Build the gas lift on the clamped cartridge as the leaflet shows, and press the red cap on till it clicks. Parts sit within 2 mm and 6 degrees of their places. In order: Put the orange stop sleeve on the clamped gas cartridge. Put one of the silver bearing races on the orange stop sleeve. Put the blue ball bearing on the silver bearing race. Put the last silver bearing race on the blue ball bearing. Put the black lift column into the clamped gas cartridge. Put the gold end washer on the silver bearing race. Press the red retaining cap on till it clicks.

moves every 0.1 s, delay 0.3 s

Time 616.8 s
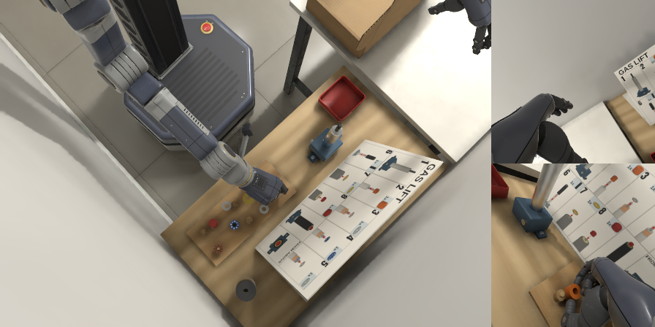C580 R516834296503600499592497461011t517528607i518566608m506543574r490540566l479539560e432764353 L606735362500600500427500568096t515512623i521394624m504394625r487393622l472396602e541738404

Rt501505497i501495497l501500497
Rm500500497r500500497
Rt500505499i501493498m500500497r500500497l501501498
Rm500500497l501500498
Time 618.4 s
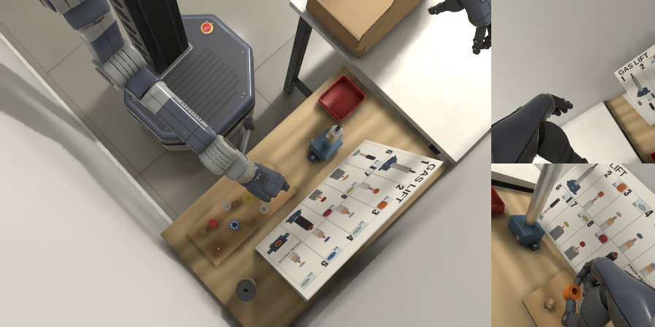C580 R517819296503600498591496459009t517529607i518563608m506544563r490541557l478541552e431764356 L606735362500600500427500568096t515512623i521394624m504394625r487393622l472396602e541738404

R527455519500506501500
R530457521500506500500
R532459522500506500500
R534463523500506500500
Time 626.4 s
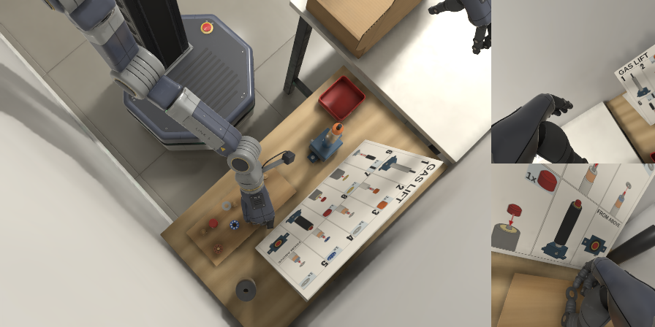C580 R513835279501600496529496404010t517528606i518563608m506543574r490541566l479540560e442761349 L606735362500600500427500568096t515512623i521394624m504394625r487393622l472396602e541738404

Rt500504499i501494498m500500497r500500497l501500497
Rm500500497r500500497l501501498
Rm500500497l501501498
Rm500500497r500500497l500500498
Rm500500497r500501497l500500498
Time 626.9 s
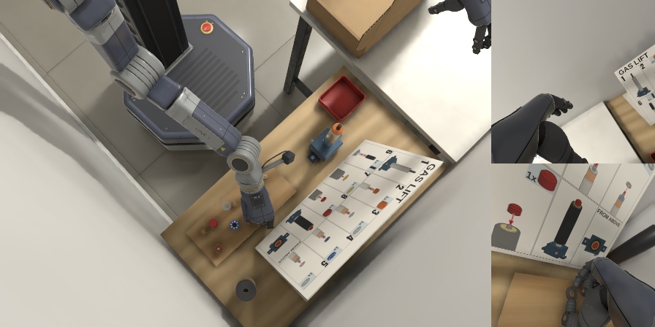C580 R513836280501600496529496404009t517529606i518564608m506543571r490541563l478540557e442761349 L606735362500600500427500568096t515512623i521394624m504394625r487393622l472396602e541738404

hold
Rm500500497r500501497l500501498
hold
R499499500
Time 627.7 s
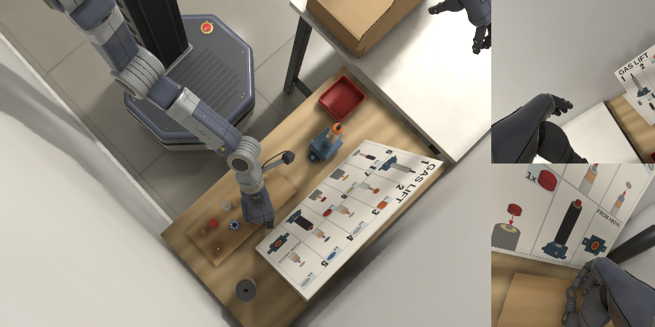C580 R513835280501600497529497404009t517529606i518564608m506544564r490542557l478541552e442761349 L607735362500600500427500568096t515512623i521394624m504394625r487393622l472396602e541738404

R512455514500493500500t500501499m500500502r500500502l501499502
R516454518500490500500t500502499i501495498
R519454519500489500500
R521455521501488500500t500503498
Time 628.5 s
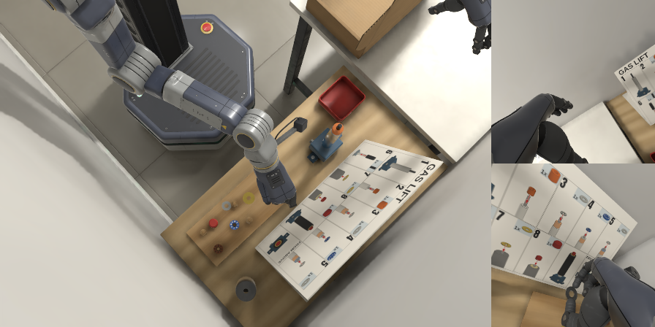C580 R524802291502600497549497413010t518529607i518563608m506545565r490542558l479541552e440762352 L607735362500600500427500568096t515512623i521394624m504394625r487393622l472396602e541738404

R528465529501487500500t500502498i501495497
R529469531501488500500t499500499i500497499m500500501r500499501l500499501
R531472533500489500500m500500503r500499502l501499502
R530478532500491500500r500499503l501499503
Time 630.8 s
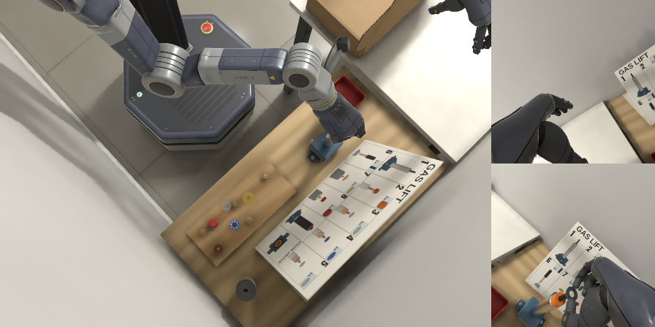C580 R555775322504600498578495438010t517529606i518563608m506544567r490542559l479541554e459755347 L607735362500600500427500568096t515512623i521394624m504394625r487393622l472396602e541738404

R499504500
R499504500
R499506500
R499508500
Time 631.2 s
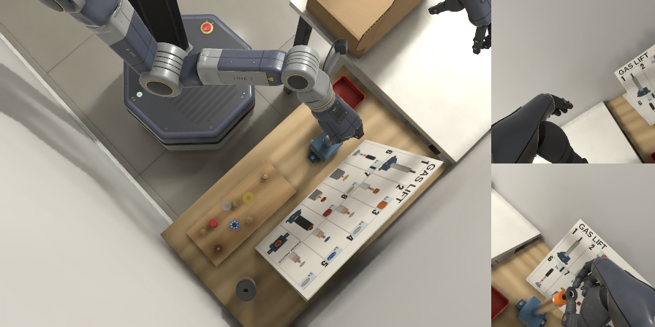C580 R555779322505600497578494438010t517529606i518563608m506544567r490542559l479541554e458756348 L607735362500600500427500568096t515512623i521394624m504394625r487393622l472396602e541738404

R498509501
R498508501
R499506500
R499503500
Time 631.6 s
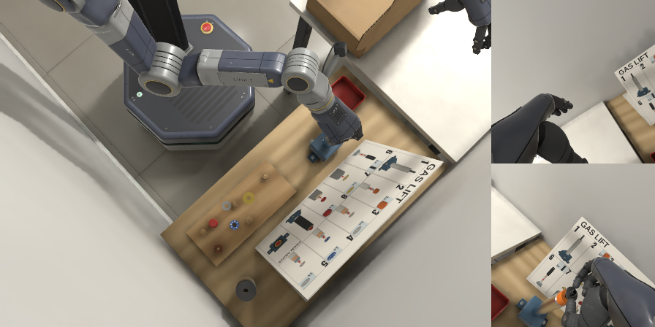C580 R555782322505600497578494438010t517529606i518563608m506544567r490542559l479541554e457756348 L607735362500600500427500568096t515512623i521394624m504394625r487393622l472396602e541738404

hold
hold
Rr500500501
R499498500t500501500i500499500r500500501
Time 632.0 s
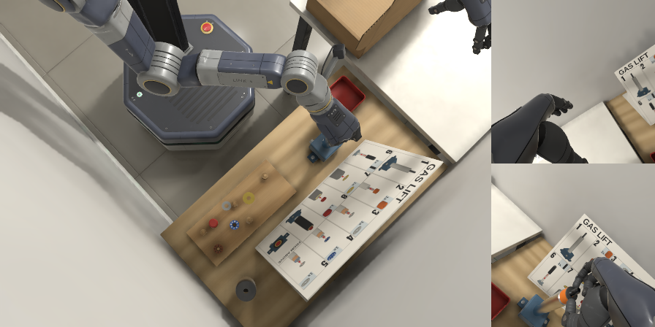C580 R555785322505600497578494438010t517529606i518563608m506544567r490542559l479541554e456757349 L607735362500600500427500568096t515512623i521394624m504394625r487393622l472396602e541738404

R499497500t500499500i500501500r500500499
R499495500t500497500i500502500r500500499
R499488500t500496501i500504500
R498482500t499495500i499508499m500499503r500500502l500500502
R494483497i499506499m500499505r500498503
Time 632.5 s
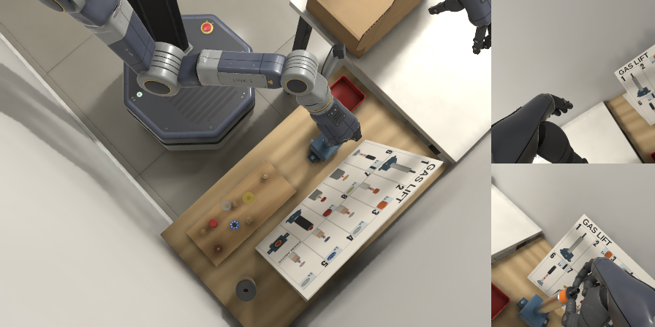C580 R555784322505600497578494438010t517528606i518564609m506544567r490542559l479541554e456757349 L607735362500600500427500568096t515512623i521394624m504394625r487393622l472396602e541738404

R488490491m500499505r500498504l500500503
R479502482m500500504r500498503
R470514475r500500502l500500502
R465522471r500500502
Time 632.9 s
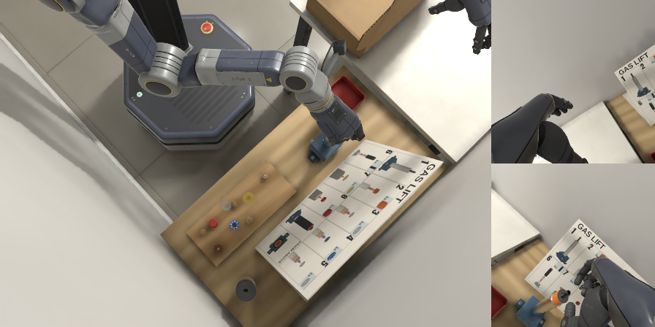C580 R554778321505600497578494438019t516523606i517571608m506543571r491541561l478540556e457756348 L607735362500600500427500568096t515512623i521394624m504394625r487393622l472396602e541738404

R464526470m500500501
R464528470r500500502l500499501
R465529470501500501500l501499502
R465530471
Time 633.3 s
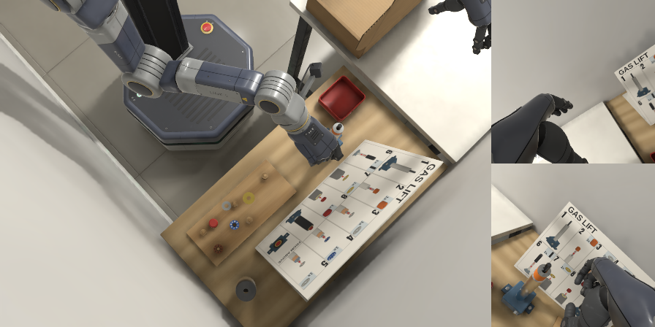C580 R541785310505600497578494438019t516523606i517571608m506543574r491540564l478540558e448760349 L607735362500600500427500568096t515512623i521394624m504394625r487393622l472396602e541738404

R465530471
R465530471
R466530471
R466531471
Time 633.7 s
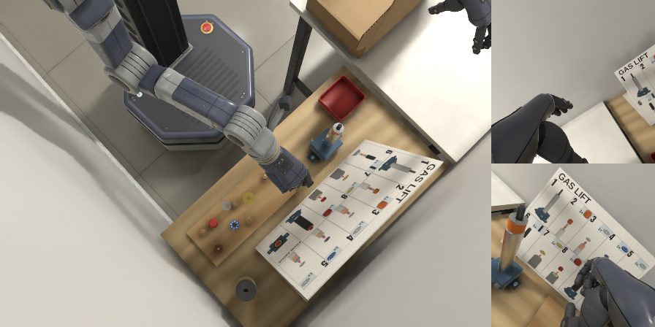C580 R528796298504600498578496438019t516523606i517571608m506543574r491540566l479539560e438763352 L607735362500600500427500568096t515512623i521394624m504394625r487393622l472396602e541738404

R466531471500499501500
R466532471
R467531472
R469528476
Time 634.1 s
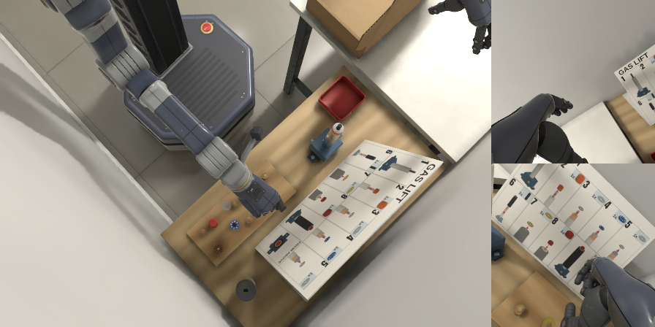C580 R513810285504600498578496438019t516523606i517571608m506543574r491540566l479539560e433764355 L606735362500600500427500568096t515512623i521394624m504394625r487393622l472396602e541738404

R474522479
R482515485
R489509492
R495504497
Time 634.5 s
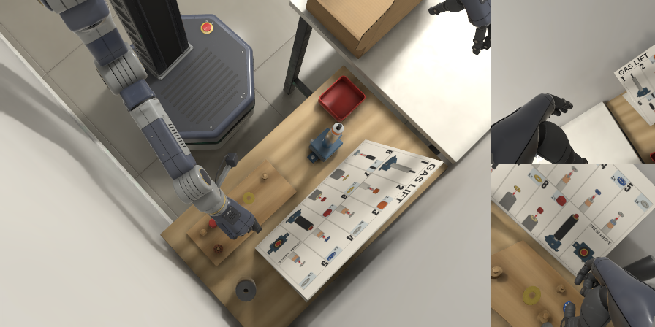C580 R498825272503600499579497439019t516523606i517571608m506543574r491540566l479539560e432764352 L606735362500600500427500568096t515512623i521394624m504394625r487393622l472396602e541738404

hold
hold
hold
hold
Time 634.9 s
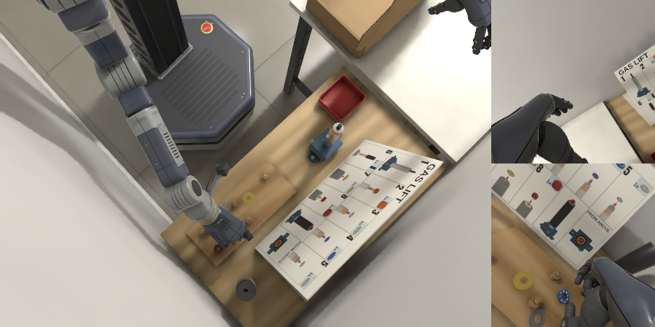C580 R494829269503600498579497439019t516523606i517571608m506543574r491540566l479539560e433763350 L606735362500600500427500568096t515512623i521394624m504394625r487393622l472396602e541738404

R500499501
R501499502
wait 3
R499507500500501500500
R499515500
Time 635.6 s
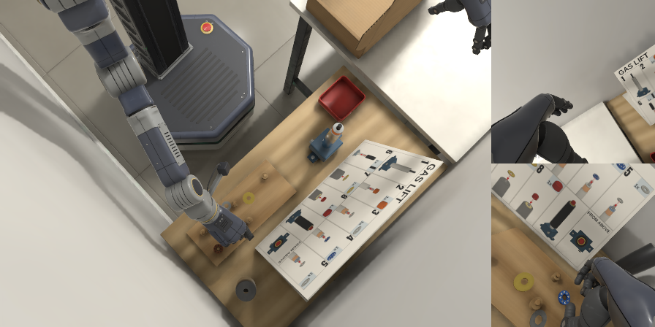C580 R494828269503600498579497439019t516523606i517571608m506543574r491540566l479539560e433763350 L606735362500600500427500568096t515512623i521394624m504394625r487393622l472396602e541738404

R500515501
R500511501
R499507501
R499504501
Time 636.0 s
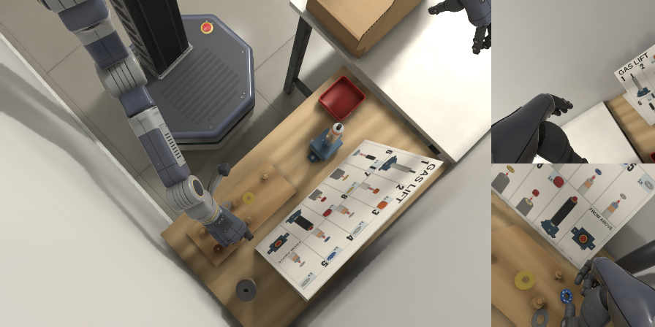C580 R494832269503600498578497438019t516523606i517571608m506543574r491540566l479539560e433763349 L606735362500600500427500568096t515512623i521394624m504394625r487393622l472396602e541738404

hold
Rt501500500
hold
Rt501500501
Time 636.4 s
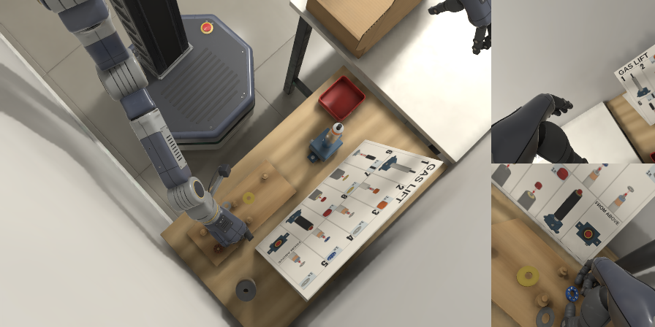C580 R494835269503600498578497438019t516523606i517571608m506543574r491540566l479539560e433763348 L606735362500600500427500568096t515512623i521394624m504394625r487393622l472396602e541738404

Rt501504501i501496500
Ri501495500
R500501501t501504500
R500501500t500503500i500495500
Ri500495500
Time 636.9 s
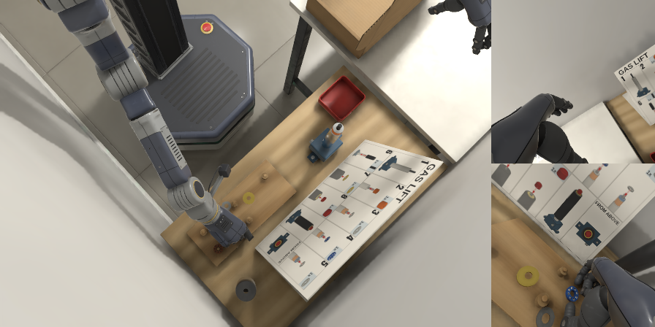C580 R494835269503600498578497438017t517524606i517569608m506543574r491540566l479539560e433763348 L606735362500600500427500568096t515512623i521394624m504394625r487393622l472396602e541738404

Rt500502500i500495500
R499500501t500499500i500499500
R499500501t500501500i500498499m500500499r499500499l500500499
Rt501503499i501496498m500500497r500500497l500500497
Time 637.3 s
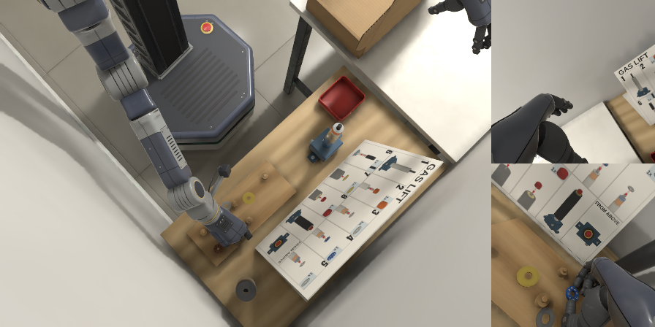C580 R494835269503600498578497438011t517527606i518564608m506543574r491540566l479539560e434763348 L606735362500600500427500568096t515512623i521394624m504394625r487393622l472396602e541738404

Rt501504499
Rt501505499i501494498m500500497r500500497
Rm500500497r500500497l501500498
Rm500500497l501500498
Rm500500497r500500497l501500498
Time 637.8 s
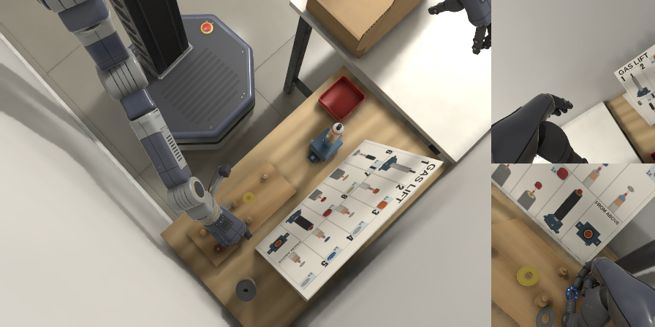C580 R494835269503600498578497438010t517528606i518563608m506543571r491540563l479540557e433763348 L606735362500600500427500568096t515512623i521394624m504394625r487393622l472396602e541738404

Rt500504498m500500497r500500497l500500498
hold
R500495501m500500497r500501497l500500498
R500488501
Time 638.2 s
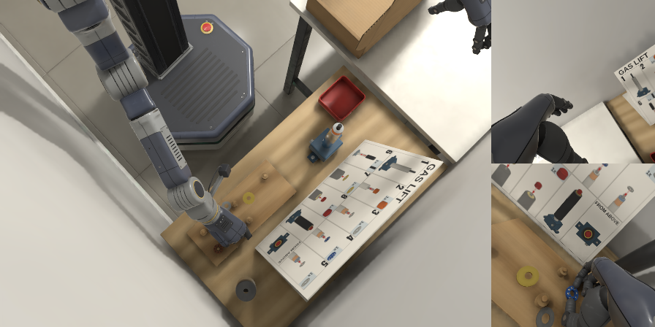C580 R494835269503600498578497438009t518529607i518563608m506543568r491540560l479540555e433763348 L606735362500600500427500568096t515512623i521394624m504394625r487393622l472396602e541738404

R503475503
R508465508m500501498r499501499l500501499
R516459515
R522458521
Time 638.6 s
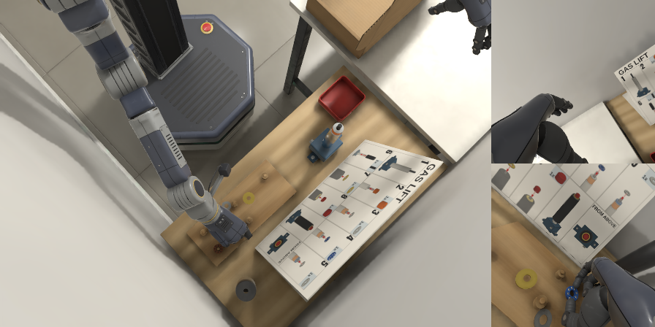C580 R494832269503600498578497438009t518529607i518563608m506543565r491540557l479540553e433763349 L606735362500600500427500568096t515512623i521394624m504394625r487393622l472396602e541738404

R527460525r500502499l500501499
R530462526
R531464528
R532465529
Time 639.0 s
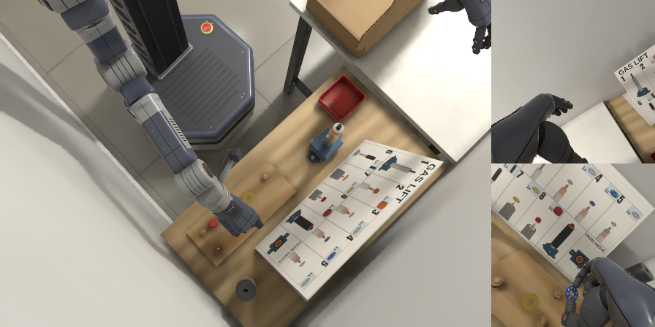C580 R501817275503600498578496438010t518529607i518563608m506544563r490541557l479541552e432764353 L606735362500600500427500568096t515512623i521394624m504394625r487393622l472396602e541738404

R533467530
R534468530
R535470530
R535471531
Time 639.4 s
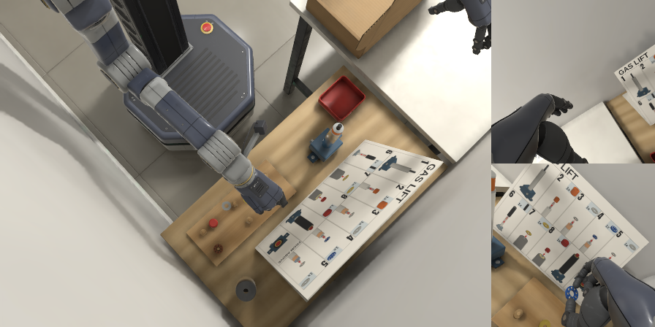C580 R516799288503600498578497438010t518529607i518563608m506544563r490543556l478542551e434764354 L606735362500600500427500568096t515512623i521394624m504394625r487393622l472396602e541738404

R535471532
R535472532
R535474532
R535475532
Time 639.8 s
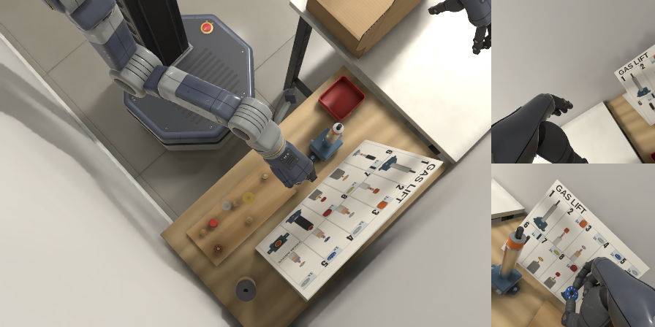C580 R532786302503600498578497438010t518529607i518563608m506544563r490543556l478542551e441762350 L607735362500600500427500568096t515512623i521394624m504394625r487393622l472396602e541738404

R533479530
R528484526
R519492518
R510498510
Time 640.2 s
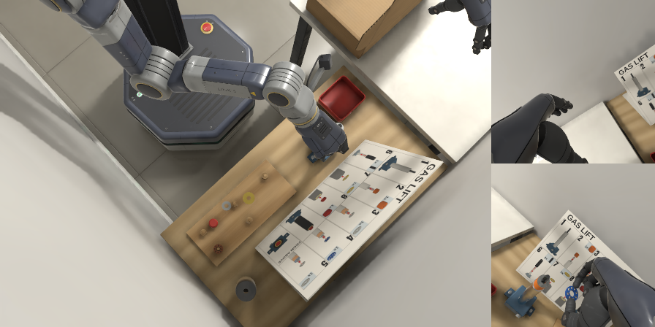C580 R547775315503600498578497438010t518529607i518563608m506544563r490543556l478542551e453757347 L607735362500600500427500568096t515512623i521394624m504394625r487393622l472396602e541738404

R504500504
hold
hold
R498500501
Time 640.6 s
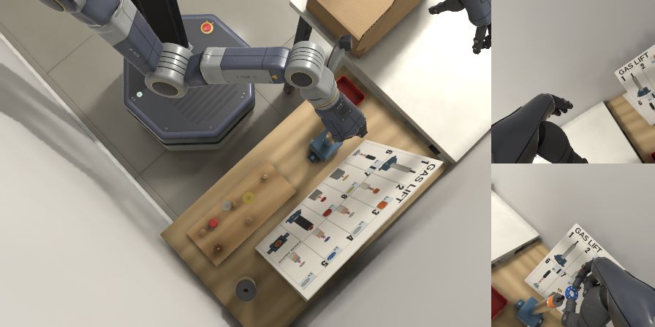C580 R555773322502600498578497438010t518529607i518563608m506544563r490543556l478542551e461754347 L607735362500600500427500568096t515512623i521394624m504394625r487393622l472396602e541738404

R498501501
R498505501503500500500
R497509500505500500500
R497511500504500500500
R497510500503500500500
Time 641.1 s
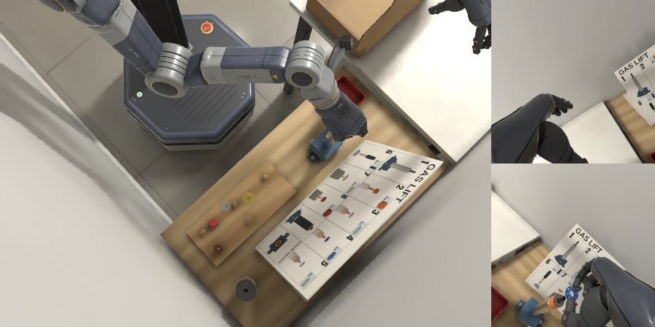C580 R555773322503600498578497438010t518529607i518563608m506544563r490543556l478542551e461754347 L607735362500600500427500568096t515512623i521394624m504394625r487393622l472396602e541738404

R498507500
R499505500
R499504500
R499505500
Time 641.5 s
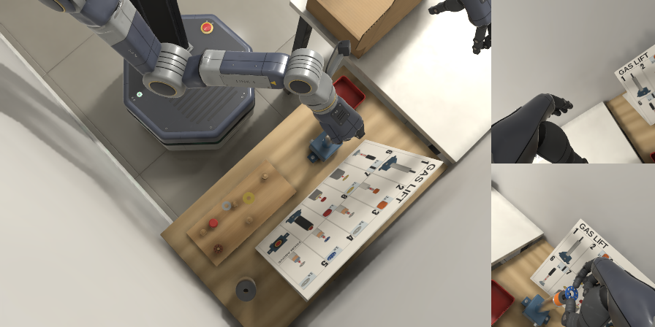C580 R555777323502600504579501438010t518529607i518563608m506544563r490543556l478542551e460754347 L607735362500600500427500568096t515512623i521394624m504394625r487393622l472396602e541738404

R499506500
R498507501
R498507501
R499507501
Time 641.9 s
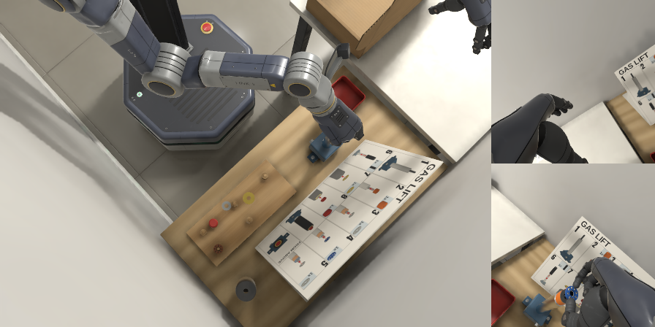C580 R555780322502600505579501438010t518529607i518563608m506544563r490543556l478542551e459755348 L607735362500600500427500568096t515512623i521394624m504394625r487393622l472396602e541738404

R499505501
R498503501
hold
hold
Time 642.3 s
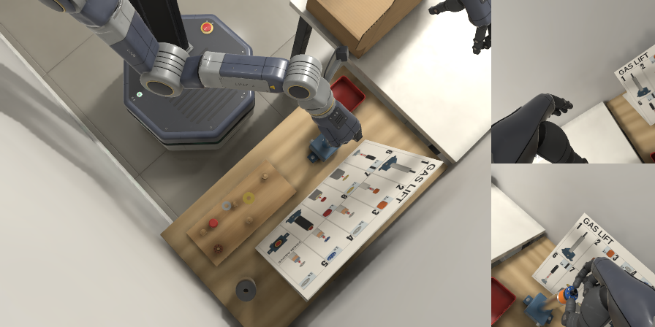C580 R555783323502600505578501438009t518529607i518564608m506544563r490543556l478542551e458755348 L607735362500600500427500568096t515512623i521394624m504394625r487393622l472396602e541738404

hold
R499499500t500502499i501496499
R499498500t500499500i500499500
R499497501t500498500i500502500
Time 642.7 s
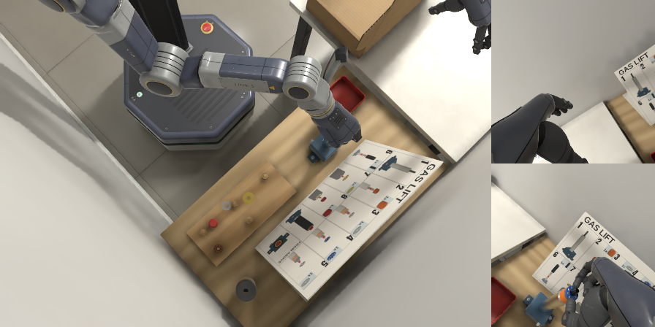C580 R555784323502600505578501438009t518529606i518564608m506544563r490543556l478542551e458756348 L607735362500600500427500568096t515512623i521394624m504394625r487393622l472396602e541738404

R499495500t500497500i500503500
R498489500t499496500i499504499
R497483499i499505499m500499503r500499502l500499501
R493484497m500500506r500497503l500499504
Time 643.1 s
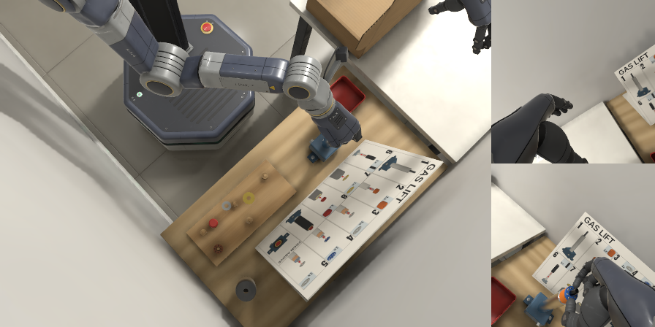C580 R555784323502600505579501438010t518529606i518564609m506544563r490543556l478542551e458756348 L607735362500600500427500568096t515512623i521394624m504394625r487393622l472396602e541738404

R487491493500501500500t500499500i500502500m500498507r500498506l500499503
R476504486m500500506r500499504l501499506
R467515481499501500500m500500505r500500503l501499504
R462523478499502500500i500499500m500501504r500500502l501499504
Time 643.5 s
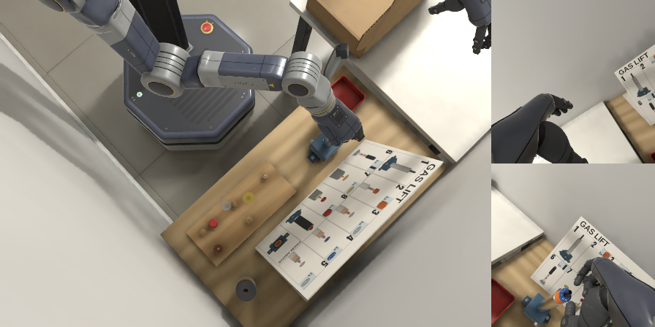C580 R554779322503600504579501438016t517525606i517569608m506544564r490542557l478541552e459755348 L607735362500600500427500568096t515512623i521394624m504394625r487393622l472396602e541738404

R461526477499503500500r500500502l500500502
R461529477499503500500r500500502
R462530477499503500500r500500502l500500501
R462530478498504500500r500500502
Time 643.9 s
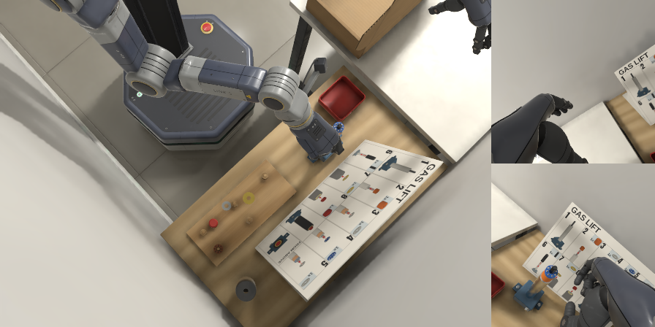C580 R541783314503600503577500436017t517524606i517570608m506544573r490540562l479539558e449760350 L607735362500600500427500568096t515512623i521394624m504394625r487393622l472396602e541738404

R462530478498504501500
R463530478499503501500
R463530478499503500500
R463531479498504500500
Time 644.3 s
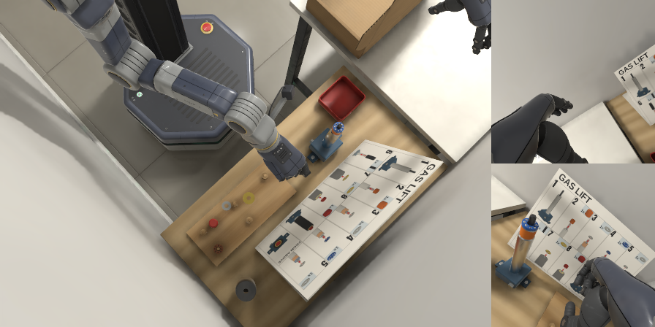C580 R525796304503600502574499432017t517524606i517569608m506544574r490540565l479539559e436764356 L607735362500600500427500568096t515512623i521394624m504394625r487393622l472396602e541738404

R463531479498504500500
R464532478499503500500
R465531479499502500500
R468527482499502500500
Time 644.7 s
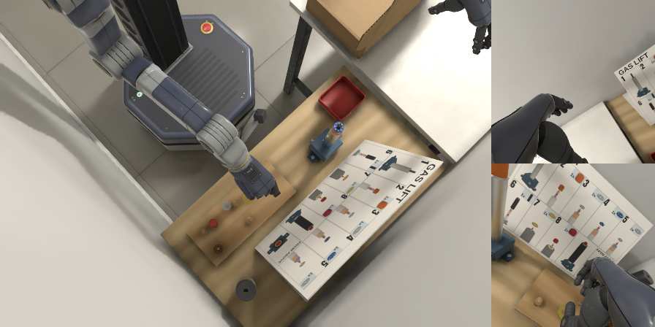C580 R509810294502600500570498429017t517524606i517569608m506544574r490540566l479539560e428765362 L606735362500600500427500568096t515512623i521394624m504394625r487393622l472396602e541738404

R473523485
R481516489499501500500
R489509493
R494503497
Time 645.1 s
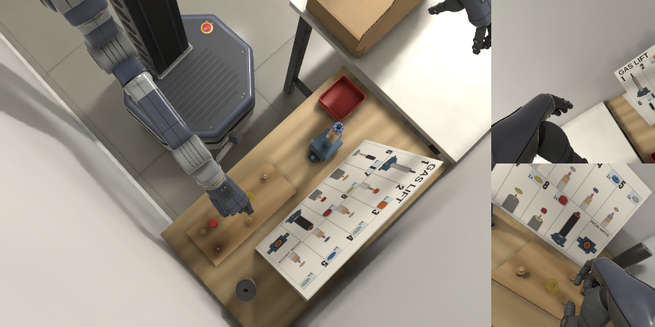C580 R494823285502600499567498426017t517524606i517569608m506544574r490540566l479539560e426765365 L606735362500600500427500568096t515512623i521394624m504394625r487393622l472396602e541738404

hold
hold
hold
R501507501
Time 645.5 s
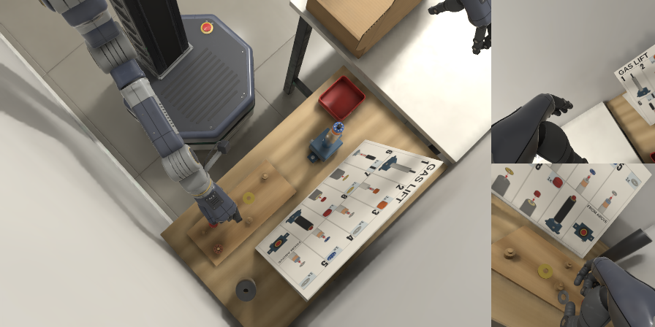C580 R488828281502600498567497426017t517524606i517569608m506544574r490540566l479539560e426765365 L606735362500600500427500568096t515512623i521394624m504394625r487393622l472396602e541738404

R501514501
R501515501
R500512501
R500508501
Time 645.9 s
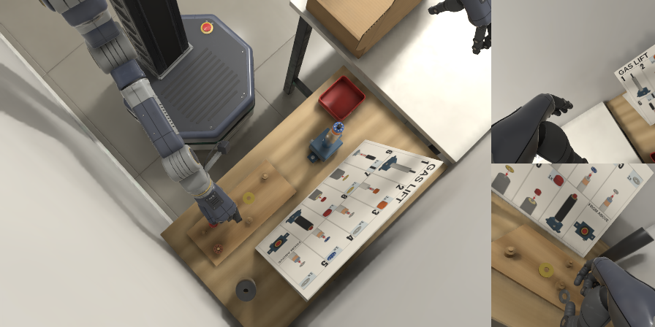C580 R488831282502600498567497426017t517524606i517569608m506544574r490540566l479539560e426765365 L606735362500600500427500568096t515512623i521394624m504394625r487393622l472396602e541738404

R499504500
hold
hold
hold
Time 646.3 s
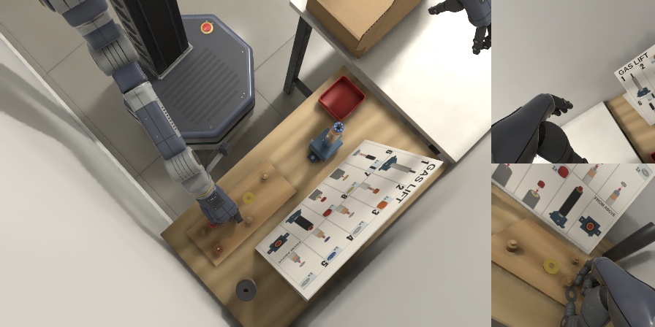C580 R489835282502600498567497426017t517524606i517569608m506544574r490540566l479539560e427765364 L606735362500600500427500568096t515512623i521394624m504394625r487393622l472396602e541738404

Rt500505500i500495500
hold
R499501501
Ri501495500
Ri501495500
Ri500498500
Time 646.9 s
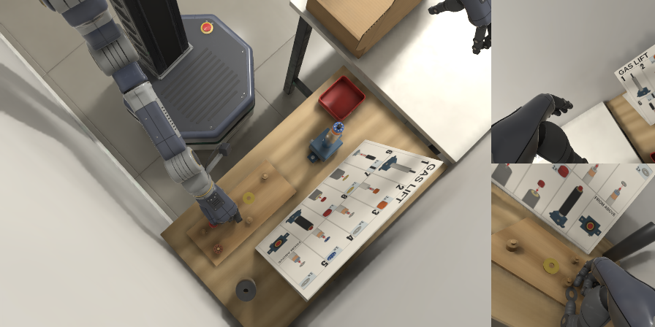C580 R489835281502600498567497426012t517527606i517566608m506544574r490540566l479539560e427765363 L606735362500600500427500568096t515512623i521394624m504394625r487393622l472396602e541738404

Rt500500499i500499499
Rt500503499i500497498m500500497r500500498l500500498
Rt501504498i501495497r500500497l501500497
R500501501t501505499i501494498m500500497
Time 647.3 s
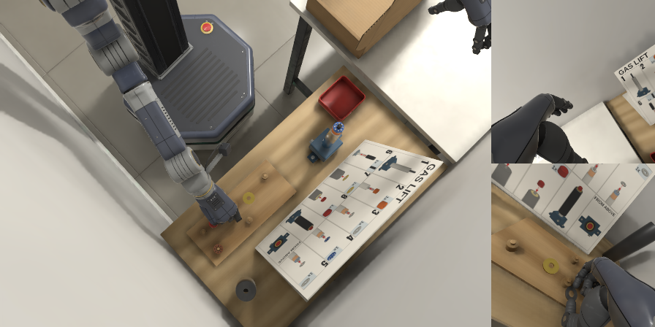C580 R489835281502600498567497426010t517528606i518563608m506544574r490540566l479539560e427765363 L606735362500600500427500568096t515512623i521394624m504394625r487393622l472396602e541738404

Rm500500497r500500497l501501497
Ri501493498m500500497r500500497
Rm500500497l500500498
Rm500500497r500500497l500500498
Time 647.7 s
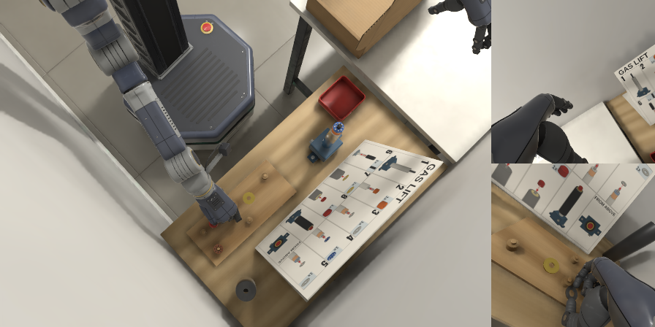C580 R489835282502600498567497426009t517529606i518564608m506544571r490540563l479539557e427765363 L606735362500600500427500568096t515512623i521394624m504394625r487393622l472396602e541738404

hold
R499499501m500500497r500501497l500501498
R499494501
R502483502
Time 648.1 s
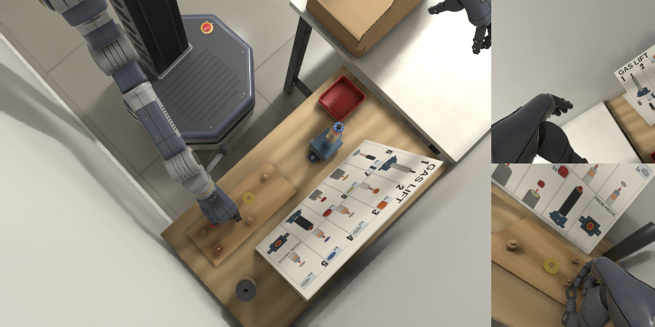C580 R489835282502600498567497426009t517529607i518564608m506544567r490540559l479540554e427765363 L606735362500600500427500568096t515512623i521394624m504394625r487393622l472396602e541738404

R505470504t500505497m500501498r499501499l500501498
R512462508500499500500
R521458513500498500500
R528458517500498500500r500502499
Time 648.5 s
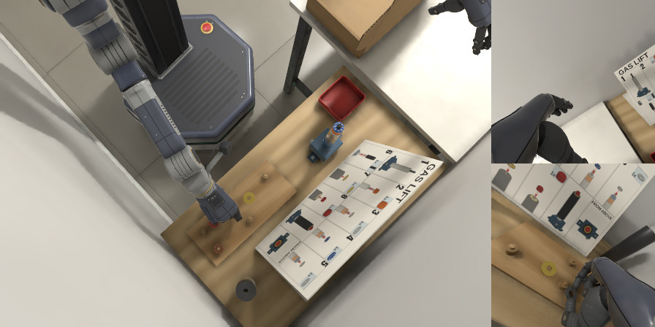C580 R489831282502600498567497426009t518529607i518563608m506544564r491541557l479541552e427765364 L607735362500600500427500568096t515512623i521394624m504394625r487393622l472396602e541738404

R531461519500497500500
R533463521500497500500
R535465522500497500500
R536466523501497500500
